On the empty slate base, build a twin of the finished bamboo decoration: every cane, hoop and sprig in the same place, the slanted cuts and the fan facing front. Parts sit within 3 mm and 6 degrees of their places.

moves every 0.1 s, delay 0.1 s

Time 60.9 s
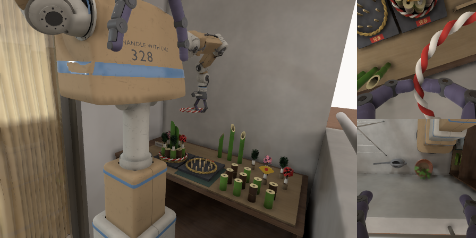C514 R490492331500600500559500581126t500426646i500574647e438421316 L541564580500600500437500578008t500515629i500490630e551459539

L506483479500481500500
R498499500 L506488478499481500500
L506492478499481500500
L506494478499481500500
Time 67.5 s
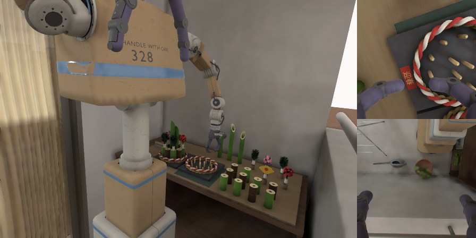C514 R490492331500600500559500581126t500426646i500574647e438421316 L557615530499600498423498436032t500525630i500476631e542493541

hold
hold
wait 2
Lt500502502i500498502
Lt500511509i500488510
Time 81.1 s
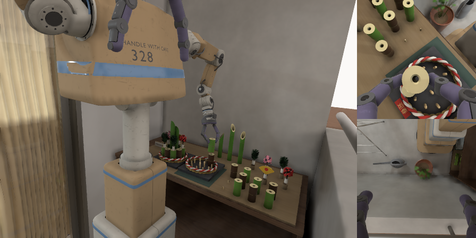C514 R490492331500600500559500581126t500426646i500574647e438421316 L550593520515588455405499467029t500523646i500477646e547477543

L489509534
L492507524
L496503512
hold
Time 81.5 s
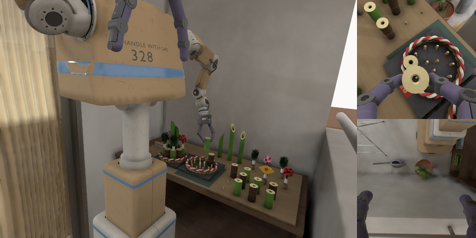C514 R490492331500600500559500581126t500426646i500574647e438421316 L548597531515588455405500467029t500523646i500477646e542481545

L498498500
hold
L498500500
L498507499501500497500
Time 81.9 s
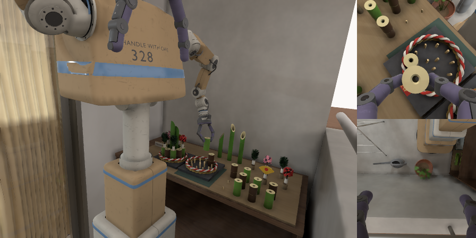C514 R491492331500600500559500581126t500426646i500574647e439421316 L547597531515588455406500467029t500523646i500477646e541482545

L498514499501500496500
L499519499501500497500
L500522498
L500520497
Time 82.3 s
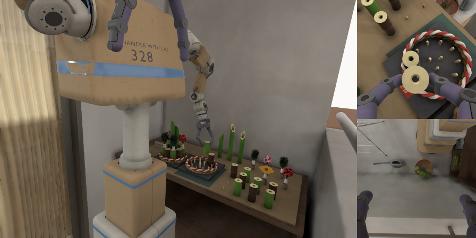C514 R490492331500600500559500581126t500426646i500574647e439421316 L547604531519588456406504467029t500523646i500477646e537487546

L501518497
L501517498
L500517499
L499517499
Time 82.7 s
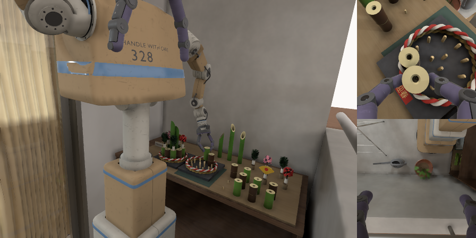C514 R491492331500600500559500581126t500426646i500574647e439421316 L548613530519588456406504467029t500523646i500477646e532495545

L499516500
L499509500
hold
hold
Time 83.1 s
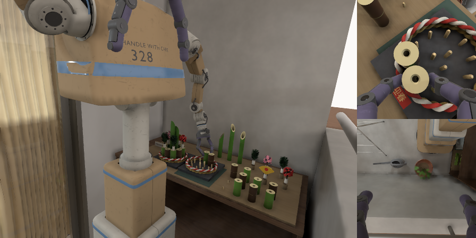C514 R490492331500600500559500581126t500426646i500574647e439421316 L548619530519588456406504467029t500523646i500477646e529502543

hold
Lt500496499i500507498
Lt500499500i500501500
Lt500502500i500498500
Lt500504500i500496500
Lt500511500i500490500
hold
Li500494500
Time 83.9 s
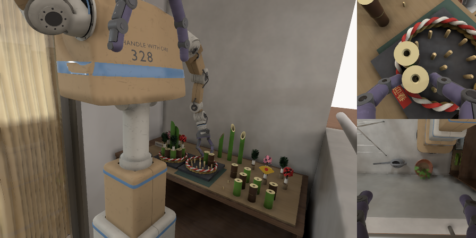C514 R490492331500600500559500581126t500426646i500574647e439421316 L548618530519588456406504467040t500528646i500472647e529502543

Lt500502500
L498493500
L498482500
L502474497
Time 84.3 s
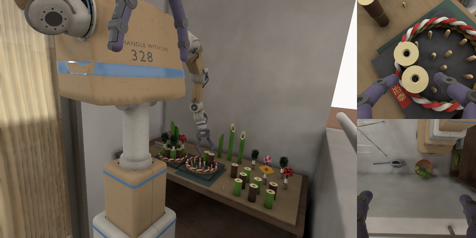C514 R490492331500600500559500581126t500426646i500574647e439421316 L548617530519588457406504467052t500534646i500466647e531498545

L508470492
L519476485
L530488476
L538496470499500501500
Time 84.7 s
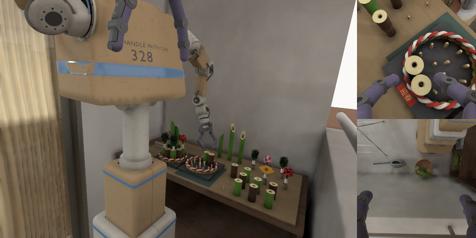C514 R490492331500600500559500581126t500426646i500574647e439421316 L554606525519588457406504467052t500534646i500466647e539489545

L540500469
L540502469
L540503468500501501500e512511489
L539505469e512516486
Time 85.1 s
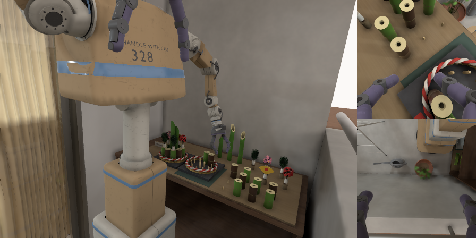C514 R491492331500600500559500581126t500426646i500574647e439421316 L570607513519588456406503467052t500534646i500466647e543490542

L539507470500500501500
L538508470
L536508471500500501500
L530507476
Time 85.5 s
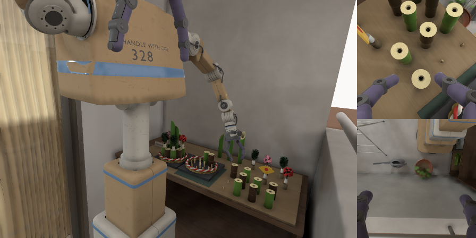C514 R491492331500600500559500581126t500426646i500574647e438421316 L587611499517588455405502468052t500534646i500466647e547499535

L524505481501500501500
L514502489
L505500495
hold
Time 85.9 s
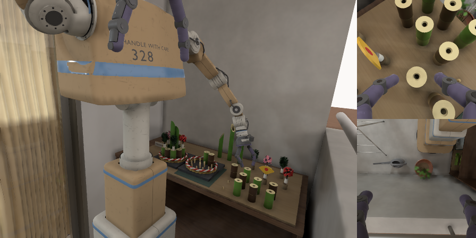C514 R491492330500600500559500581126t500426646i500574647e438420316 L598614490515588455405500468052t500534646i500466647e552506525

L498498500
hold
L499503500t500495500i500505500
L498513500
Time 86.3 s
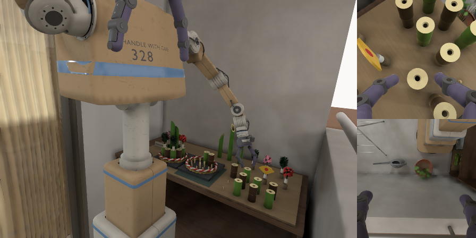C514 R490492331500600500559500581126t500426646i500574647e438420316 L598614490515588456405500468052t500534646i500466647e552506525

L498518499t500495500i500505500
L499516499t500495500i500505500
L499511500t500495500i500505500
Lt500495500i500505500
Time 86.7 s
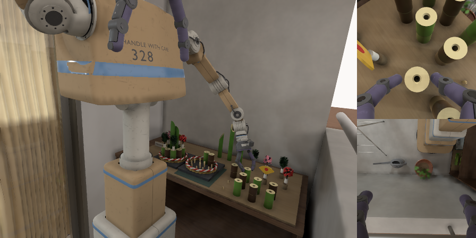C514 R491492331500600500559500581126t500426646i500574647e438420316 L598621490515588455405500468040t500528646i500471647e552513519

Lt500495500i500505500
L499498500t500495500i500505500
Lt500499499i500503499
Lt500496498i500508497
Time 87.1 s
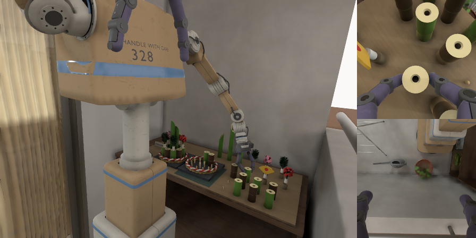C514 R490492331500600500559500581126t500426646i500574647e438420316 L598623490515588456405500468031t500523646i500476647e552514517

L499493500t500492497i500513495
L498483500t500491497i500513496
L498471500
L498462500499500500500
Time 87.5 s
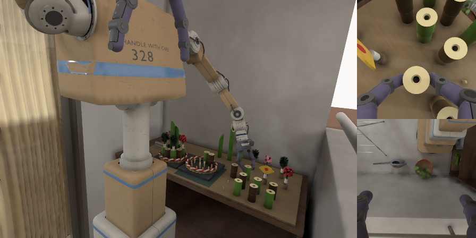C514 R491492331500600500559500581126t500426646i500574647e438420316 L598618490516588456405501468029t500523646i500477646e552511521

L494460502499502500500
L486461505499505500500
L476469510500509500500
L465481515500514501500
